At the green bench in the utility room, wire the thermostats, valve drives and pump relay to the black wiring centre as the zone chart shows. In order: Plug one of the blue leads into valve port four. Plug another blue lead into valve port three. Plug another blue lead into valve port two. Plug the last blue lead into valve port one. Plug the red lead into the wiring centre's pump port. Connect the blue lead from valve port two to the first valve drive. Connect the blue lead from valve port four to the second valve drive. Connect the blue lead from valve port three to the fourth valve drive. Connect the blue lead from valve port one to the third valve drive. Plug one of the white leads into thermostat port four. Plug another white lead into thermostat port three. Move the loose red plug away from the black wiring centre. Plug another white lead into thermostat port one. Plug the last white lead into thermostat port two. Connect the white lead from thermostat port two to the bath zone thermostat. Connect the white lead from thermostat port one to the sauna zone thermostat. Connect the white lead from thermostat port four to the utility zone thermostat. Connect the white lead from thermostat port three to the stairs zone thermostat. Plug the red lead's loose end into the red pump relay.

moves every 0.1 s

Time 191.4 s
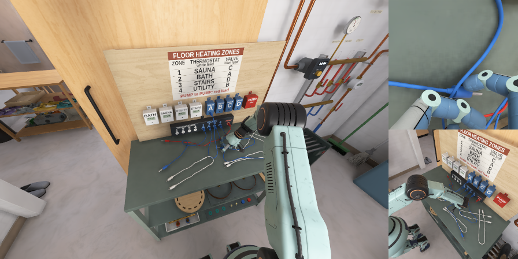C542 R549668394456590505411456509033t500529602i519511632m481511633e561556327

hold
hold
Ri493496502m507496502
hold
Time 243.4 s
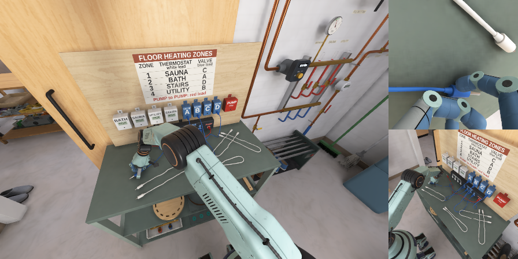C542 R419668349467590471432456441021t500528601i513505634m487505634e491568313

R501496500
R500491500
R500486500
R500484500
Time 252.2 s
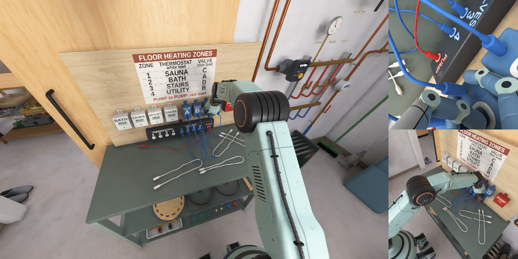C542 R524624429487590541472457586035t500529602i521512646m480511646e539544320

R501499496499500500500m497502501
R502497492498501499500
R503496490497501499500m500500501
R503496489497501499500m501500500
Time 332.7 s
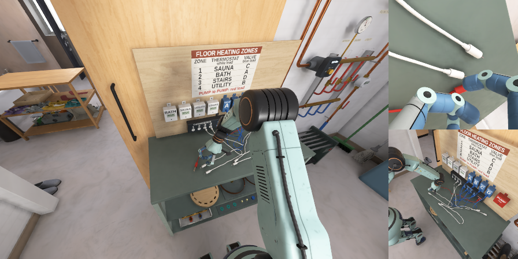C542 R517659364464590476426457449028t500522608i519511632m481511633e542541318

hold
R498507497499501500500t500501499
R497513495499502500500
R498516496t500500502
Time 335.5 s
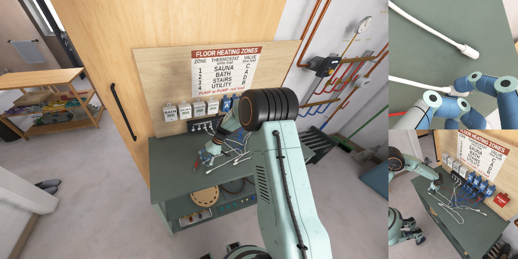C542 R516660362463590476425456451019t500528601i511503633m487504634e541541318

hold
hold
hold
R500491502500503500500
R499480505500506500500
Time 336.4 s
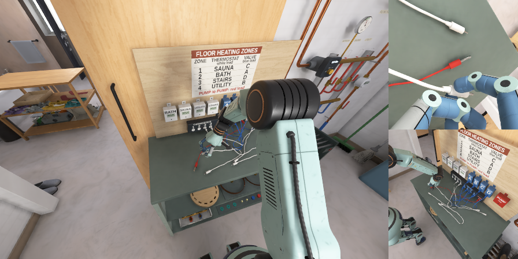C542 R515642367460590482418457464019t500528601i511503633m488504634e542532310

R496457513500513500500
R495458515500516499500
R494465518500519499500
R493472522500523499500
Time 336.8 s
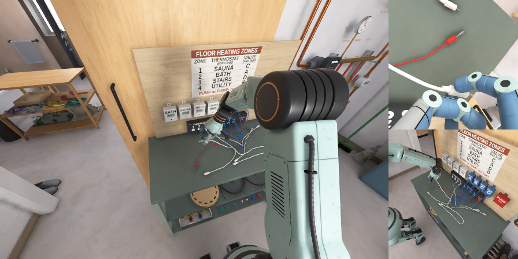C542 R512624374458591493411458484019t500528600i511503633m488504634e542526302

R493483523500524499500
R493491524500525499500
R493497523500525499500
R492499523500526499500
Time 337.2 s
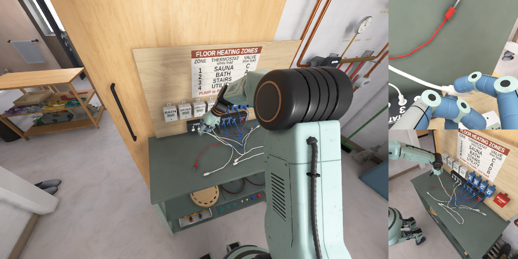C542 R510619383459591506410459514019t500528600i511503633m488504634e541525301

R491500523500526499500
R491500524500525499500
R492500523500525499500
R492501523500525499500
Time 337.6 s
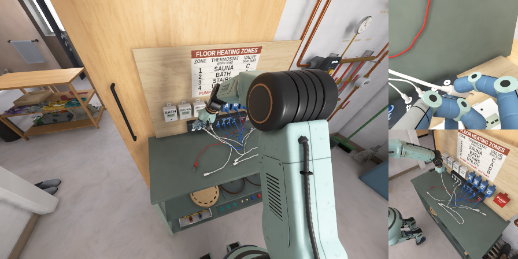C542 R506619395467592521423461551019t500528601i511503633m488504634e538527303

R491504524500525499500
R491509524500525499500
R491517523500525499500
R492525522500524499500
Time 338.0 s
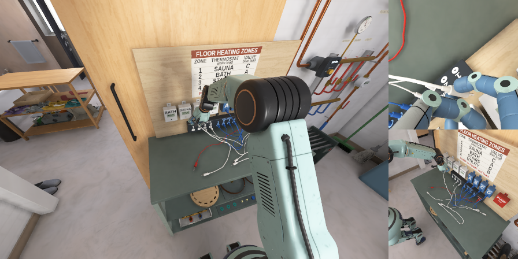C542 R503623406478592531447462576019t500528600i511503633m488504634e534532308

R492534519500521499500
R494540516500517500500
R495542512500513500500
R497540509500510500500
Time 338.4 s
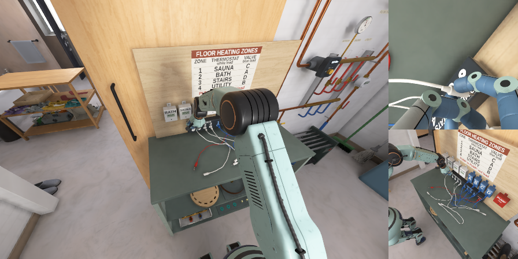C542 R500639413487593535468463587019t500528601i511503633m488504634e529542316

R498535506500506500500
R498532505500503500500
R499528504
R500523502
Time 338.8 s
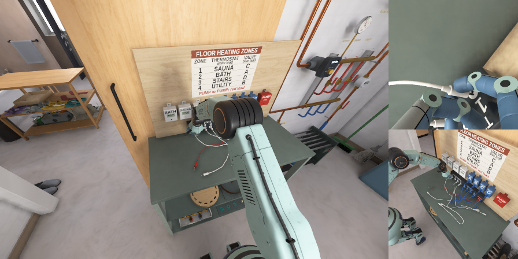C542 R499653416489593535474463589019t500528600i511503633m488504634e527550322

R500513500
hold
hold
hold
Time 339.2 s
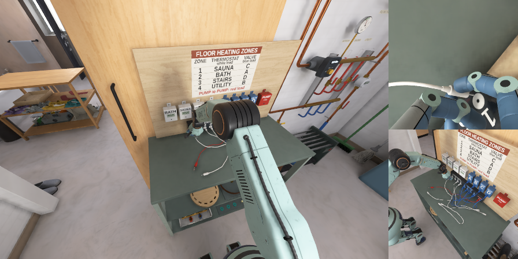C542 R499657416489593535474463589019t500528600i511503633m488504634e526552323

R500500500500501500500
hold
hold
hold
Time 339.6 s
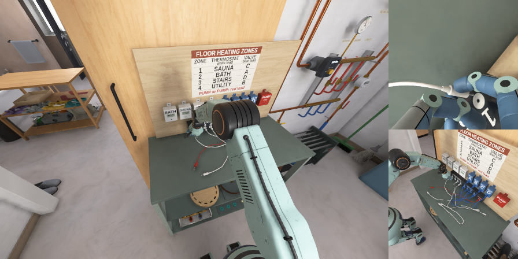C542 R499657416489593535474463589019t500528600i511503633m488504634e526552323

R501499504501500499500
R502499507
R503499508
R503499508
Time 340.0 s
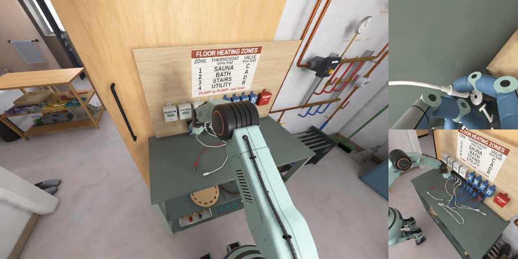C542 R500656418490593536474462589019t500528600i511503633m488504634e526553324

R502499504
hold
hold
hold
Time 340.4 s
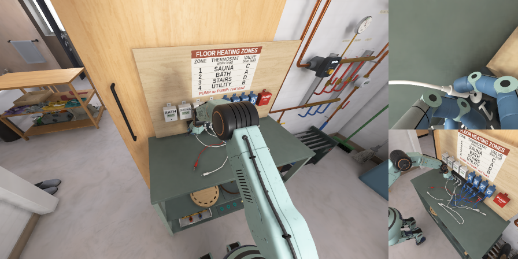C542 R501656419490593536474462589019t500528601i511503633m488504634e527554324

R500500501
hold
hold
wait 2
R500500500500499500500
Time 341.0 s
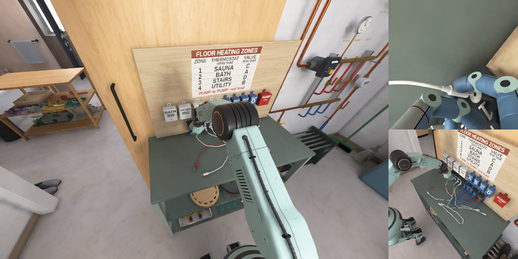C542 R501656419490593536474462589019t500528600i511503633m488504634e527554324

R500500501
R499500503500499500500
R499499504
R499499505
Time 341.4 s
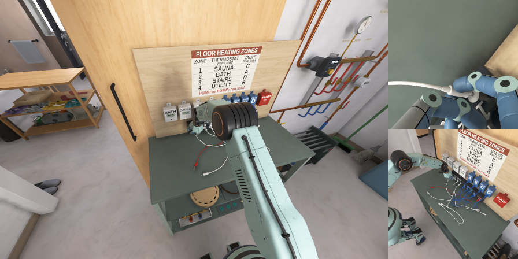C542 R500656420489593536473462589019t500528601i511503633m488503634e527555325

hold
hold
R499500501
hold
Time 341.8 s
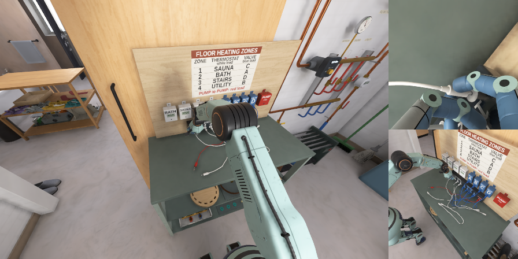C542 R500656421489593536473462589019t500528600i511502633m488503634e527556325

hold
R498500501
R498499502
R499500503
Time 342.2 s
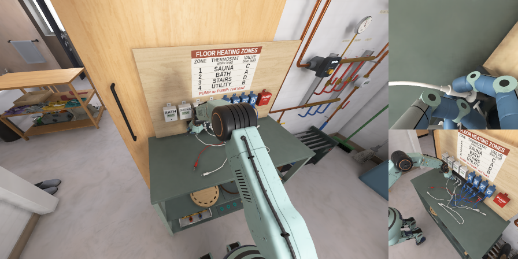C542 R500656421489593536473463589018t500528600i511502633m488502633e526556325

R500501503
R501500504
R501497504
R500496503
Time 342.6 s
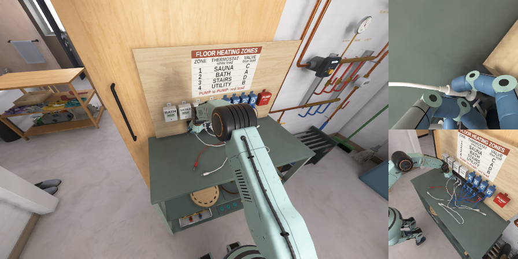C542 R500656422489593536473463589018t500528601i511500632m488501633e527556326

R498497502
hold
R499501501
hold
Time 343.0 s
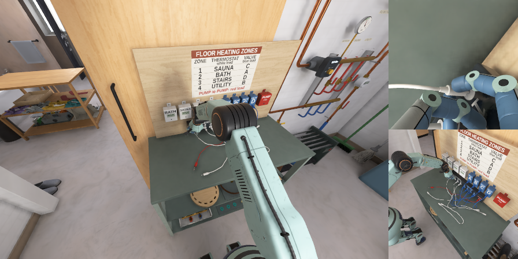C542 R500655422489593536473462589018t500528600i511500632m488501633e526556326

hold
hold
R498500502
R497500502
R498501503
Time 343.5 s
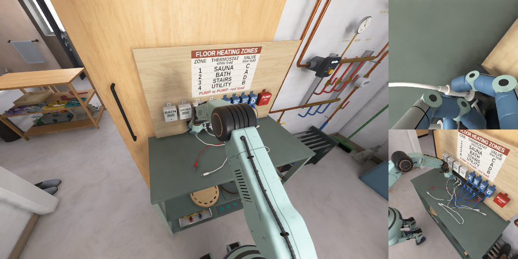C542 R500655422489593536473462589018t500528601i511500632m488501633e526556326

R500502504
R502500503
R502498503
R500497503
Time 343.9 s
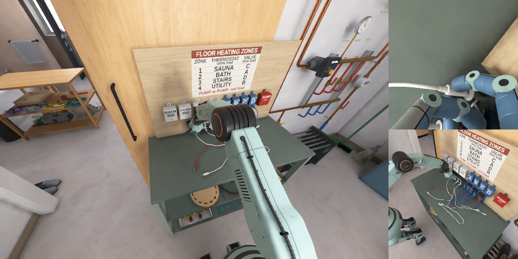C542 R500656423489593536473463589018t500528600i511500632m488501633e526557326

R499497502
R498498502
R499500502
hold
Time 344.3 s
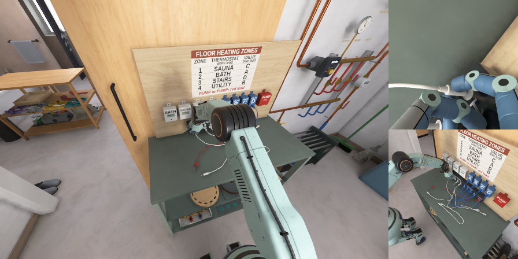C542 R500655423489593536473463589018t500528600i511500632m488501633e526557326

hold
R499500502
hold
Rt500500499i508504503m492505503
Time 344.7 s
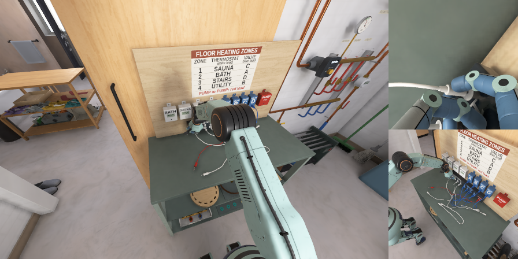C542 R500655423489593536473463589018t500528600i511500632m488501633e526557326

Ri510508504m490508504
Ri511512508m489512508
Rt500500501i510511506m491510506
Ri502504504m499505504
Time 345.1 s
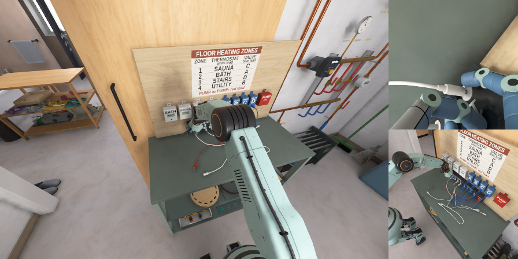C542 R500655423489593536473462589032t500528599i520509638m480507638e526557326

Rt500500502i499501503m502505503
Rt500500502i494499502m505505503
Ri492498502m507505503
Ri493498502m506506503
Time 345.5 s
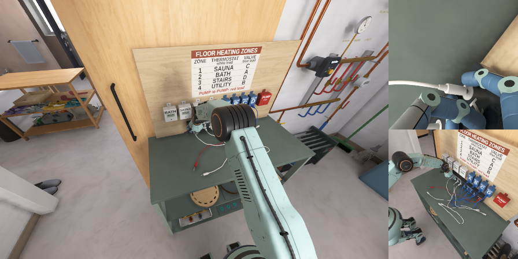C542 R500655423489593536473462589031t500528602i518510642m481509642e526557326

Ri502501503m503508503
Ri506502502m496511504
Rm490512503
Ri505501500m490510502
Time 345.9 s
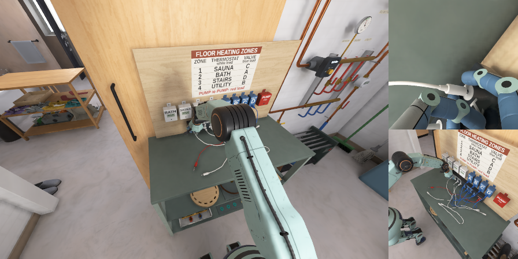C542 R500655423489593536473462589033t500528602i520511644m481511645e526557326

Rm491508500
R502498499m492506499
R503497495m492506499
R504497492m493505499
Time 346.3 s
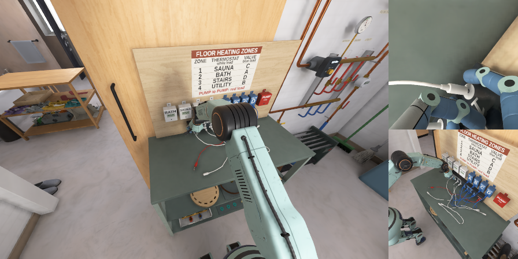C542 R500655422489593536473462589039t500528602i523511644m475514644e527555325

R504497491i500501500m499500500
R504497491500501500500i499501501m505497502
R503498491i499501502m507496502
R502499494m506496502
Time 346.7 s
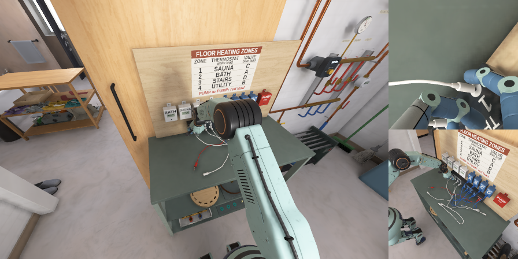C542 R502654417490592537474462589040t500528602i523512645m474515645e527551323

hold
R500500500i499500501m502499501
hold
Ri492496501m508496501
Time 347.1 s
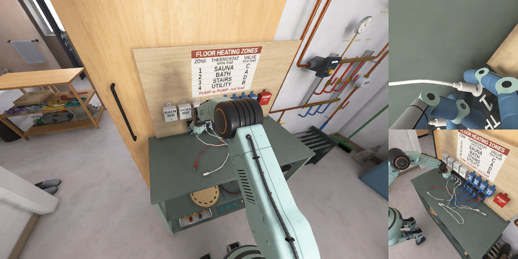C542 R502653417490593536474462589037t500528602i522512647m478512646e527551322

Ri491495499m509495500
Ri490495498m510495499
Ri489494497m511494497
Ri489494496m511493496
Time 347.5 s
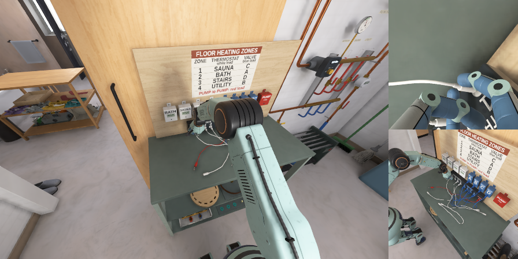C542 R502653417490593536474462589021t500528602i512507646m488507646e527551322

Ri489494496m511493495
Ri488495495m512493494
Ri488496495m512494494
Rt500500498
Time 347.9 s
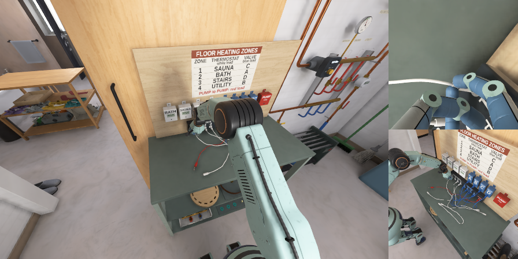C542 R502653417490593537474462589015t500528602i509503645m492503645e527551322

Rm511496494
Ri488497494
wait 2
R500500500
R500499500
R499498501
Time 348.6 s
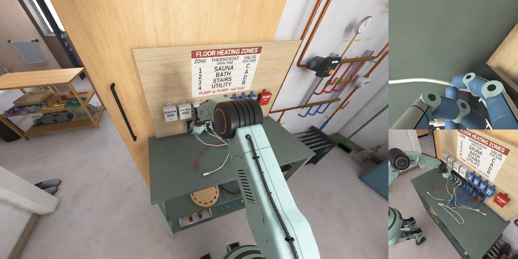C542 R502653417490593536474462589015t500528600i509503646m492503645e527551322

R499497503
R498499504
R497500505
R497502506
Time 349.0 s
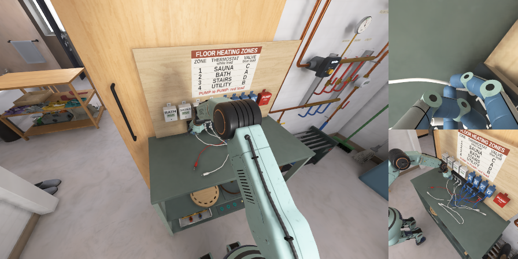C542 R501653418490593536474462589014t500528600i508499645m491500645e527552323

R498502507
R499502508
R500501508
R500499509t500500501i489505497m511504497
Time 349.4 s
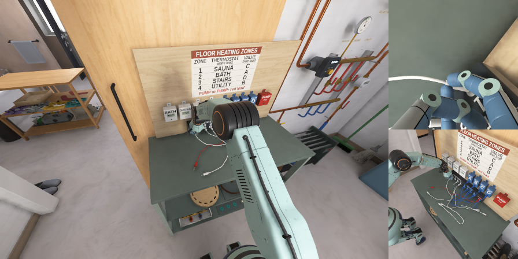C542 R501653420490593536474463589016t500528600i509494643m492495643e527554325

R499498510i489507497m510505497
R497498510t500500502i489509498m509507498
R496498511m508509499
R495500511501500500500t500500498i490512500
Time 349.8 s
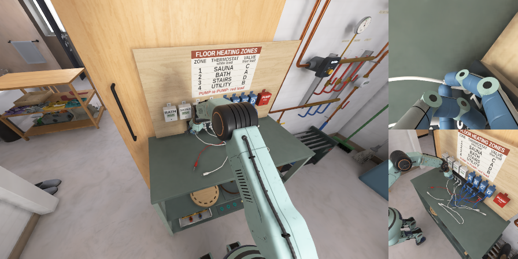C542 R500652422490593536474463589018t500528602i509491642m492492642e526555326

R495502511
R496502509
R497503508
R498502508
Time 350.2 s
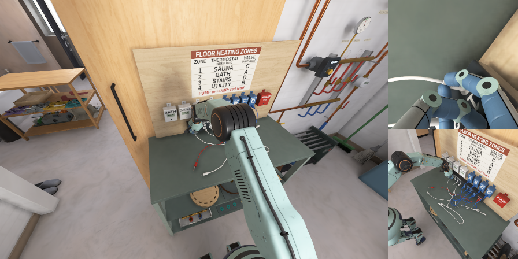C542 R499653423490593535474463589019t500528600i508491642m492491641e526557327

R499501509
hold
R499501508
hold
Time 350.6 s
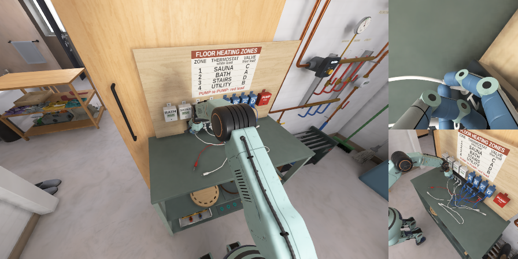C542 R500653423490593535474463589019t500528600i509491642m492491641e526557326

hold
R500501503
R502501498
R503501494
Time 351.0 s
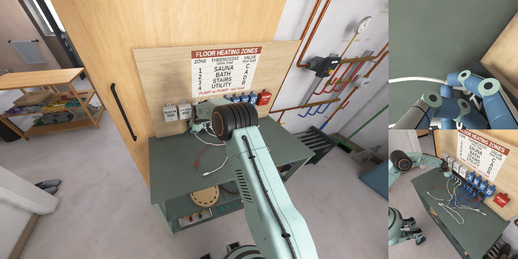C542 R500653421490593536474463589015t500528600i509496644m492496643e527555325

R503501492
R502501495
Rt500500501m509501496
Rm509501496
Rt500500502i490503496m509502496
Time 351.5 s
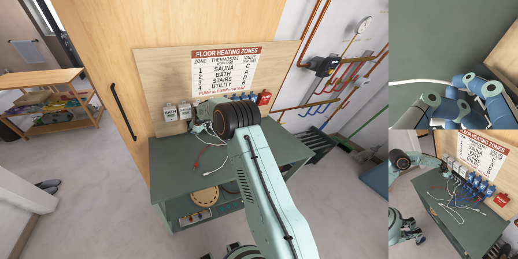C542 R501653419490593536474462589015t500528600i509502646m492503645e527552323

Rt500500502i507504499m493504499
hold
Rt500500498i508503499m492503499
Ri507503499m493503499
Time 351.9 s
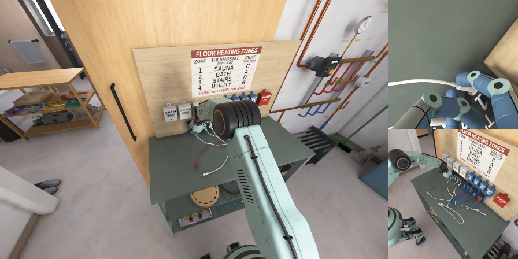C542 R501653419490593536474462589023t500528602i515506644m486506644e527552323

Ri509506501m490506502
Ri506506502m493505503
Rm496504503
Rt500500501i500502501
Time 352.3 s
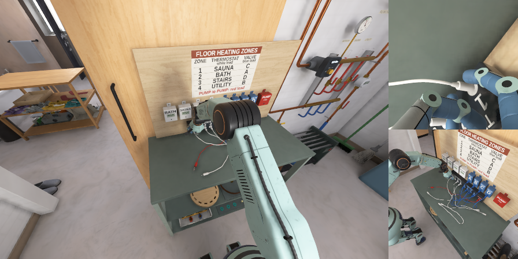C542 R501653419490593536474462589036t500528600i522512646m478512646e527552323

Rt500500502
hold
Rt500500502i500500501
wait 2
R501492498
R502485495
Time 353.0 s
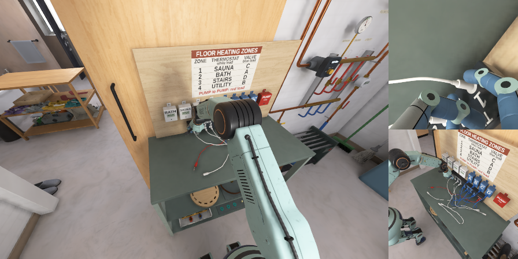C542 R501652419490593536474462589036t500528602i522512647m478512646e527551323

R504480488
R506480480
R508482472
R510486467
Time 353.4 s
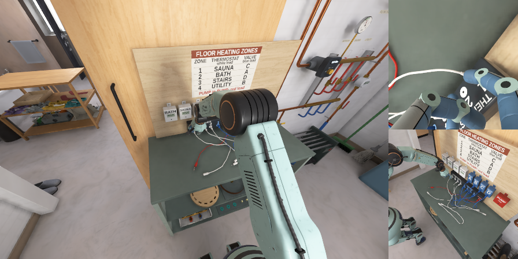C542 R503644410490592537474462589036t500528603i522512647m478512646e529541316

R509490471
R506493479
R503497490
hold
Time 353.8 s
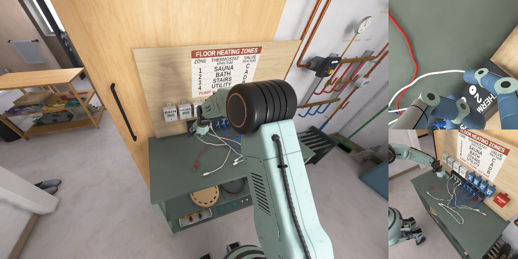C542 R506640401490592537474462589036t500528603i522512647m478512646e531533309

hold
R500500500
R501499499t500490511i498499490m502499491
R503492498500497501500t500463526i498499486m502499487
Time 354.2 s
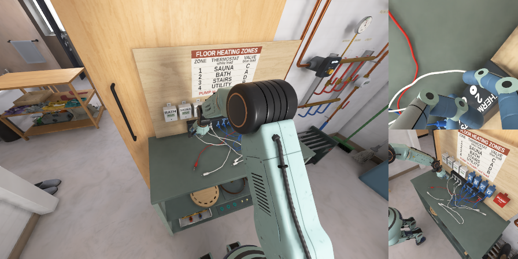C542 R507640401489593536473462589029t500523608i519511642m480511642e531533309

R507484496500494501500t500455527m502500488
R513472493500489501500t500463517i500501494
R518463491500485500500t500480506
R524459488500481500500t500492502
